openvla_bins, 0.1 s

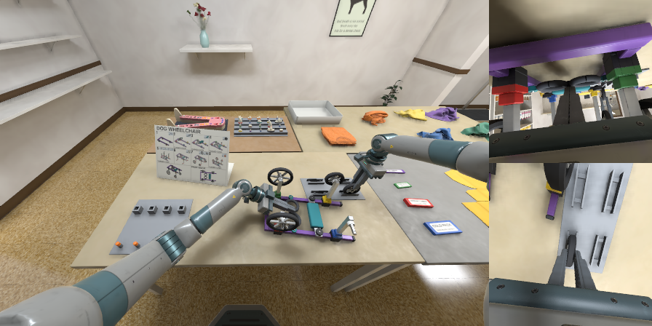R 551 110 814, 0 73 68, -2 -68 73, 17. L 216 213 748, 88 41 24, 12 -68 72, 0. Base. Head 0 43. Camera 709, 0 -73 -68

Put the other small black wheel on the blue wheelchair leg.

128 128 128 128 128 128 1 128 128 128 128 128 128 10 128 128 128 128 128
